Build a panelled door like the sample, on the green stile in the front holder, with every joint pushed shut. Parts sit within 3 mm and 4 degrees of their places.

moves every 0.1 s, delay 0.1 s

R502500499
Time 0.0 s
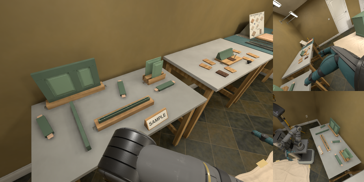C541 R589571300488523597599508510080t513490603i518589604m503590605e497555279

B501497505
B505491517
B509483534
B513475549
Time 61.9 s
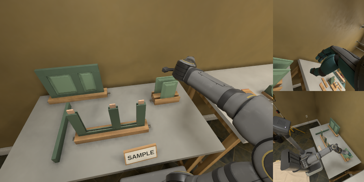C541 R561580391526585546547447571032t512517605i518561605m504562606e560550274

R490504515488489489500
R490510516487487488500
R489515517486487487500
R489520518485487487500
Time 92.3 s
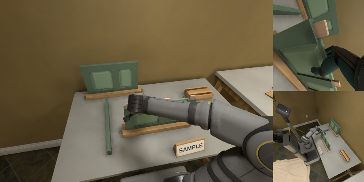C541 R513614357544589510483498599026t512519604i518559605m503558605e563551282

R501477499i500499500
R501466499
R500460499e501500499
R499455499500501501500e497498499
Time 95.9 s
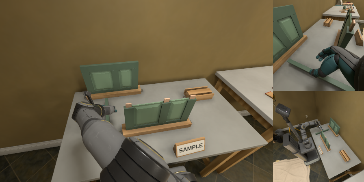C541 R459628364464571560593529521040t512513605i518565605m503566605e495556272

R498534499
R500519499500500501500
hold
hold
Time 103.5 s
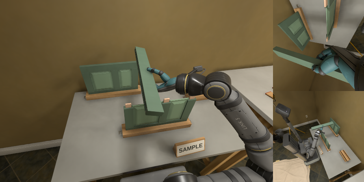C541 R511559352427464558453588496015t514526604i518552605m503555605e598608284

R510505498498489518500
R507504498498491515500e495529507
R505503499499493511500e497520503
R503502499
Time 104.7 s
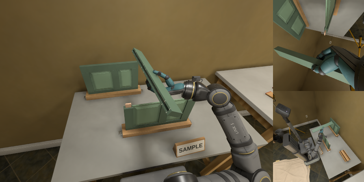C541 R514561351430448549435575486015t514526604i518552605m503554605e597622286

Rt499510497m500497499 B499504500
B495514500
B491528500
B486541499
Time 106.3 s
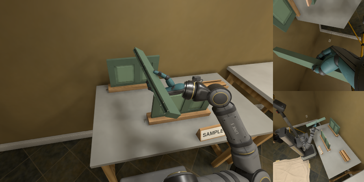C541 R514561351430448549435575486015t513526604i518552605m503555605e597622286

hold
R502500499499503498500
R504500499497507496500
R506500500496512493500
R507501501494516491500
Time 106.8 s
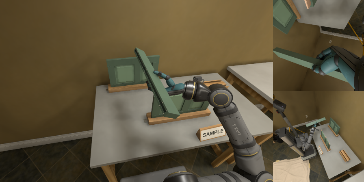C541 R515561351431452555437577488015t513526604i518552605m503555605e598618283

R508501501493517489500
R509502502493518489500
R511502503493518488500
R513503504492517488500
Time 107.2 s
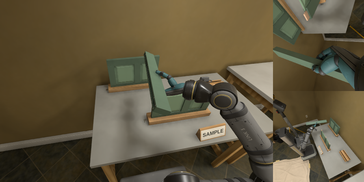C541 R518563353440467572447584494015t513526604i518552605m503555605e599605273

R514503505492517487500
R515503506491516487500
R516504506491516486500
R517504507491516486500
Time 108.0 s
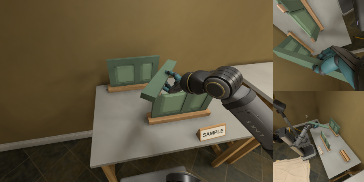C541 R530567359467503594475596489015t513526604i518552605m503555605e592579263

R520507510489513485500e478464502
R520507510489513485500e477466504
R520507510488512485500e476468508
R520507511488512485500
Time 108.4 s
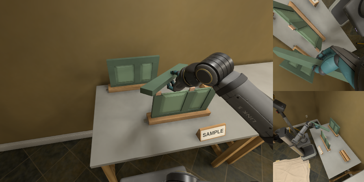C541 R537570363484521597491597477015t513526604i518552605m503555605e584568264

R520507511487511485500
R521508511487511485500
R521508511486511485500
R520509511486511486500
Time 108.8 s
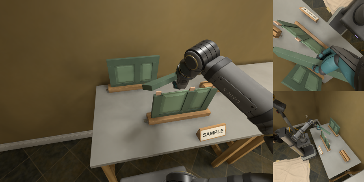C541 R544574367502538592504592462015t513526604i518552605m503555605e576558269

R519509511486510486500
R519509511485509486500
R519509511485509486500
R518509511484509486500
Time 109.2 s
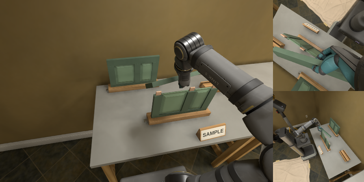C541 R552578372520553582514582444015t513526604i518552605m503555605e565551277

R518509510484508487500
R517507509484508487500
R516507508484508488500
R515507508483508488500t502510497m501495498
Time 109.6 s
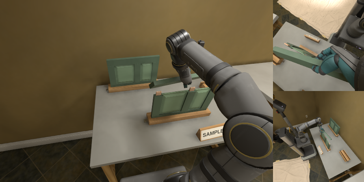C541 R558581375537564568519566427015t512526604i518552605m503555605e554548288

R514509508482507488500
R513511508481507488500e494518546
R511511508481507489500e487518543
R509512507481507490500e476516539
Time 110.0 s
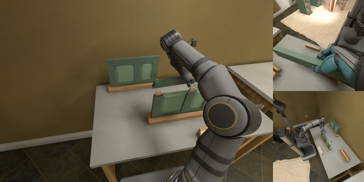C541 R563585377552571548520545413015t513526604i518552605m504555605e552554303

R507511506483506491500e466513532
R506509504484505492500e458511526
R505506502487504494500e459510521
R505506501490503495500e465511518
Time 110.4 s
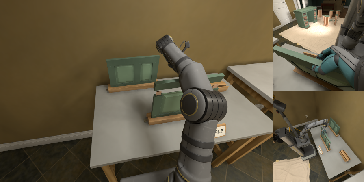C541 R565589379562574527516522404015t513526604i518552605m504555605e540558313

R504505501493503496500e475511514
hold
hold
R502500498500500499500
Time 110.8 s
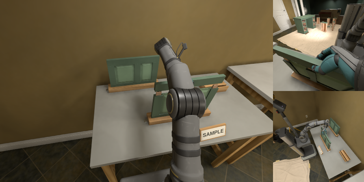C541 R566590379564573523515517403015t513526604i518552605m504555605e534560316

hold
hold
hold
R502502499500499502500
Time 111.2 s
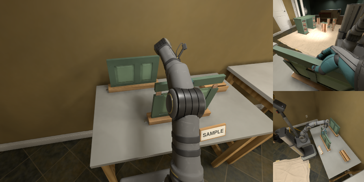C541 R566590379565573523515517403015t513526604i518552605m504554605e534560316

R502506498499499503500
R502509498499499503500
R502511498
R502509499
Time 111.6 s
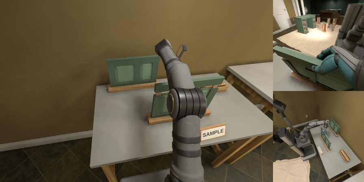C541 R566592379562575523516516403015t513525604i518552605m504554605e534560315

hold
hold
hold
R501505498
R501510499
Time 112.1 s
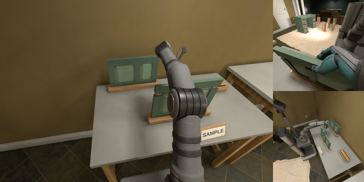C541 R566594379562575523516516403015t513525604i518552605m504554605e535559315

R501513499
R501513499501500500500
R501509498
hold
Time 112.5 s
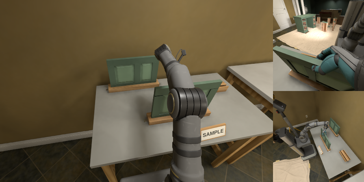C541 R566598379562575523516517403015t514525604i518552605m504554604e535559315

hold
Rm500497499
hold
Rt500508498i499494498m500498499
Rt500503500i500498500m500499500
Rt500499500i500501500m500501500
Rt500499500i500501500
Rt500498500i500502500m500502500
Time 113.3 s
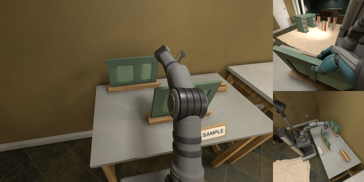C541 R566599379562575524516517403018t514523604i518553605m504555604e535559315

Rt500498500i500503500m500503500
Rt500495500i500506500m500505500
R502500499i500506500
Ri500505500
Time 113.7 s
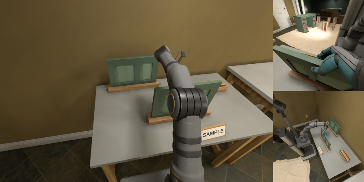C541 R566599379562575523516517403028t513519604i518559605m504560604e535559315

Rt499498500m499502501
R501498499t499497500i500503500m499503501
R501489499t499492500i500508500m499508500
R501477498t500497500i500503500m500503500
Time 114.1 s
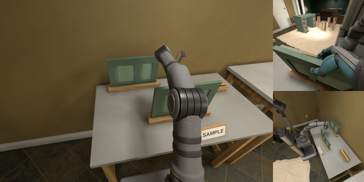C541 R566598379562575523516517403036t513515604i518564605m503564605e535559315

R503465492t500493500i500506500m500506500
R504459483t500498500i500502500m500502500
R507460467501500500500t500493500i500507500m500507500
R509464454t500498500i500502500m500502500
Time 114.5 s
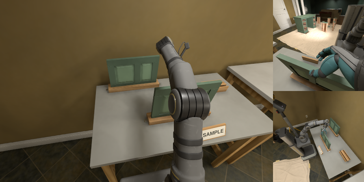C541 R567585374562575524516518403046t512510604i518569605m503569605e535555310

R511468446t500493500i500506500m500506500
R511471447t500498500i500501500m500501500
R510477456t500493500i500506500m500506500
R507483467t500489500i500510500m500511500
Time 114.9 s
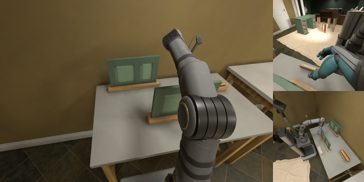C541 R570574357562574525516518403056t512505604i518574605m503574605e535546292

R504491481t500485499i500512500m500516500
Ri500509500
Ri500507499
hold
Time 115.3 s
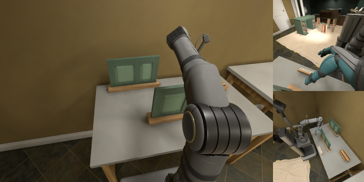C541 R571571352562574524516518403080t512490603i518587605m503589605e535545288

hold
hold
hold
hold
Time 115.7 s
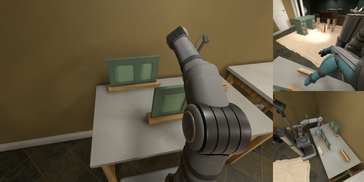C541 R571572352562575524516518403080t512490603i518589604m503589605e535545288

R502500499
hold
hold
hold
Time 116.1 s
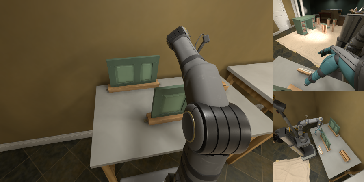C541 R571571352562575524516518403080t512490603i518589604m503589605e535545288

done
